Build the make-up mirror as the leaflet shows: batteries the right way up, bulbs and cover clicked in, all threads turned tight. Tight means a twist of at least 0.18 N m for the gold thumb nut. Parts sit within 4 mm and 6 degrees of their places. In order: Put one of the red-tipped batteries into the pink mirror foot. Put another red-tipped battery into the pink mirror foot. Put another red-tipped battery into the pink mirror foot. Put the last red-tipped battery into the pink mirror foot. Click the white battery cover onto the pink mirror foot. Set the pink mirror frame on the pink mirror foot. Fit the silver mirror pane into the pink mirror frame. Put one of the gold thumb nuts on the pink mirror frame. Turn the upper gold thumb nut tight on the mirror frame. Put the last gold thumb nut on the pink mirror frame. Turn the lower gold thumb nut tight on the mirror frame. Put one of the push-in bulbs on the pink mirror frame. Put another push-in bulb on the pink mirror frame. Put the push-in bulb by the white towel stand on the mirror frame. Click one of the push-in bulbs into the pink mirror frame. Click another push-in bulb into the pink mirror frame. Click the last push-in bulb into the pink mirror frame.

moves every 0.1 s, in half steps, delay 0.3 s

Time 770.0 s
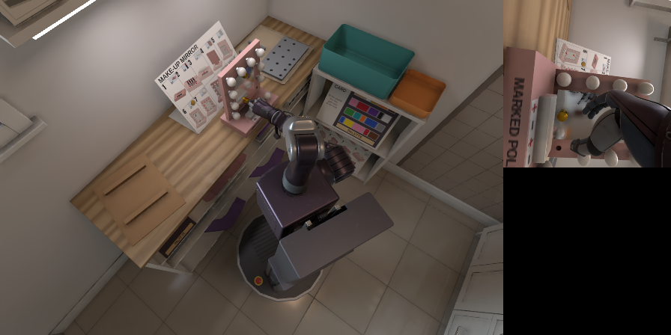C564 R497721436497551586406468515044t513511605i520567606m505568605r492534555l482533550e573737373

R528512544495536492500
R523510538497532492500
R517508532499526492500
R509504517498514496500
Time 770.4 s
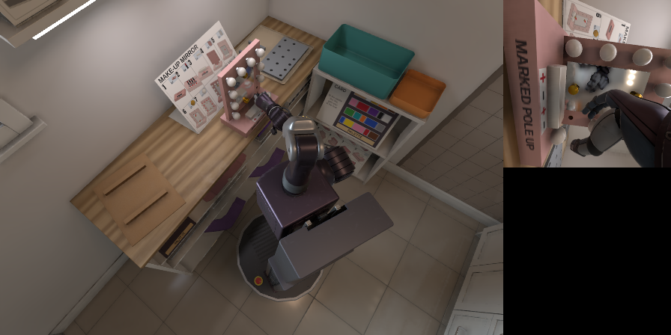C564 R505724446523554581412476541044t513511605i520567606m505568605r492534555l482533550e564739375

hold
hold
hold
R498498498
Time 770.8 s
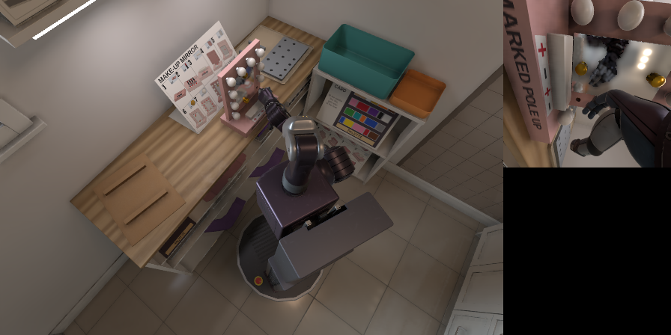C564 R509726452537554575419480555044t513511605i520567606m505568605r492534555l482533550e560739376

hold
R500498500
hold
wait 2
R487510507
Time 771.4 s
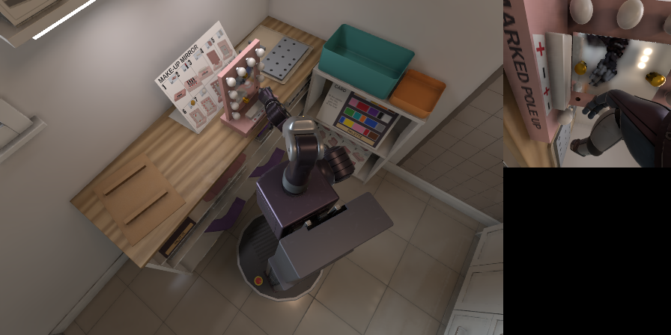C564 R509725452537554575419480554044t513511605i520567606m505568605r492534555l482533550e560738376

R479522516
R476526518500498498500
R481520514
R487512509
hold
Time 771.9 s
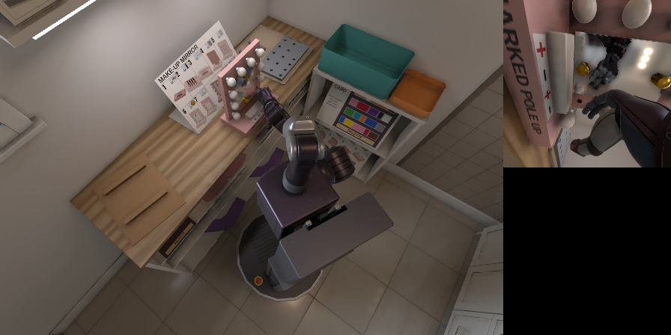C564 R506729454537554575418480554044t513511605i520567606m505568605r492534555l482533550e558739376

hold
hold
R502508502
R505518508502500500500
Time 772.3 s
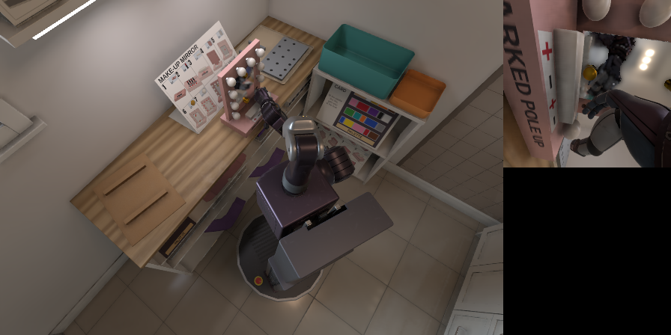C564 R504731456537554576418481554044t513511605i520567606m505568605r492534555l482533550e557738377

R507522511
R505518510t500505500i500494500m500495500
R505514510500498500500
R505510510t500505500i500494499m500495500
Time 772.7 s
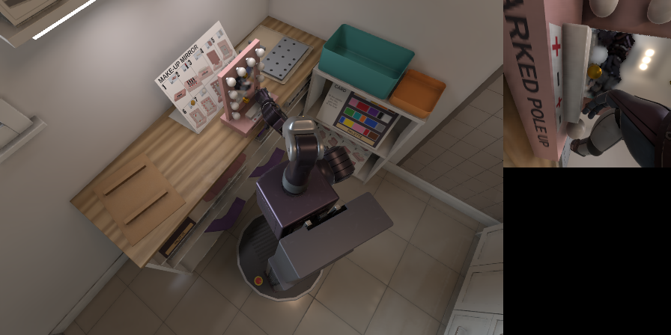C564 R505734458537553576418480554044t513511605i520567606m505568605r492534555l482533550e558739376

R502506506t500505499i500493499m500495500
R500500502t500504500i500494500m500495500
Rt500501500i500498500m500495500
Rm500499500
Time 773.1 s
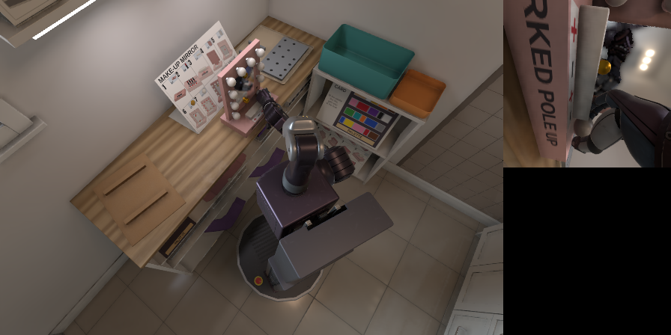C564 R506736460536553576418480553032t513516605i520560605m505561605r492534555l482533550e559739376

Rt500506499i499498499m500499499
Rt501512498i499495499m500497499r500500498l501500498
Rt501515497i499493499m500494498
Rr500500498
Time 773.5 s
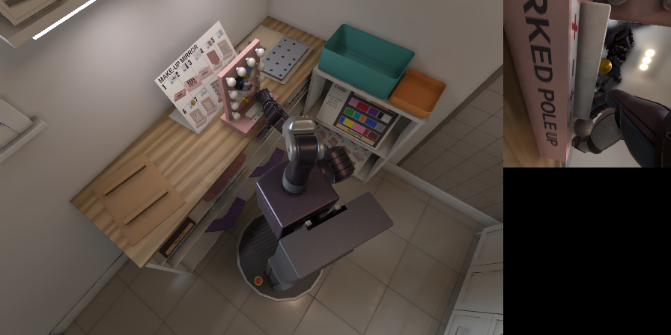C564 R506736460536553576418480553030t513516605i520558605m505559605r492534555l482533550e559739376

Rt501514497i499491498m500493498r500500498l501500498
Rr500500498
Ri499492498r500500498l500500498
R498494498
